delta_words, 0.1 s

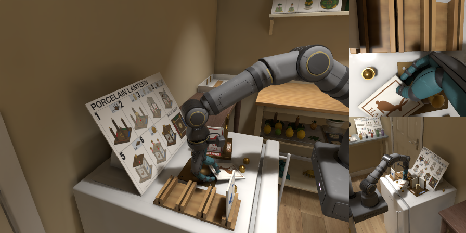R 109 431 543, 69 69 22, -66 72 -20, 13, tips 13 26 104, 17 52 105, 4 52 105. Base. Camera 459, -1 40 92, 100 3 0

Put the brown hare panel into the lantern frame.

R right 9 down 2 away 3 open 1t500500500i500500500m500500500 B500500500
